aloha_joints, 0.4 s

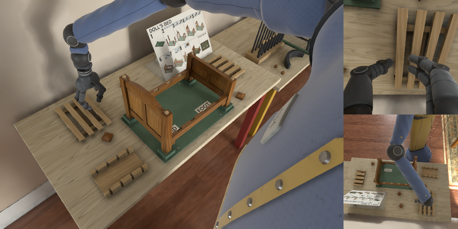R joints 70 37 -101 60 -60 -1 46, 878 -405 826, 2 5 -100, 37 93 5, 38, tips 0 -31 176, 15 29 178, -15 29 178. Torso joints 948. Base. Camera 206 165 1694, 26 -59 -77, -91 -42 2
[1.228, 0.650, -1.764, 1.053, -1.046, -0.019, 0.802, 0.25, 0.000, -0.031, 0.176, 0.015, 0.029, 0.178, -0.015, 0.029, 0.178, 0.948, 0.000, 0.000, 0.000]

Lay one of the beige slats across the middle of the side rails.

[1.208, 0.624, -1.799, 0.998, -1.011, 0.002, 0.797, 0.22, 0.000, -0.027, 0.176, 0.015, 0.026, 0.178, -0.015, 0.027, 0.178, 0.945, 0.000, 0.000, 0.000]
